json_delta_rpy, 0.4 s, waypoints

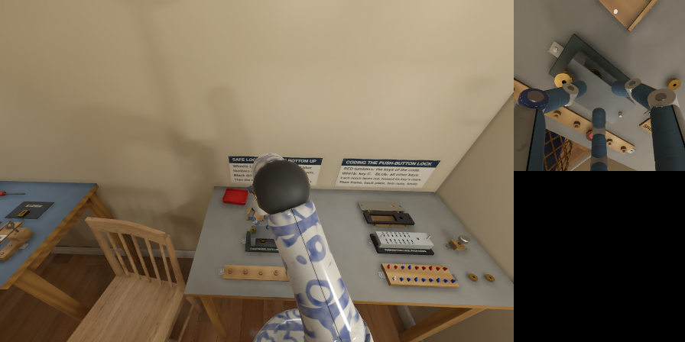R 539 144 111, 1 0 -100, 16 -99 0, 35, tips 0 -26 147, 22 12 146, -23 12 146. Base. Camera 25 154 806, 77 3 -64, 4 -100 0

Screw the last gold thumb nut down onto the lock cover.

{"arm": {"position": {"x": 16.1, "y": -30.1, "z": 0.9}, "rotation": {"roll": 0.4, "pitch": -0.5, "yaw": 45.8}, "index": {"index_x": 0.4, "index_y": 0.0, "index_z": 0.0}, "middle": {"middle_x": -0.2, "middle_y": -0.1, "middle_z": 0.3}}, "base": {"forward": 0.3, "left": 0.0, "turn_left": 0.0}}
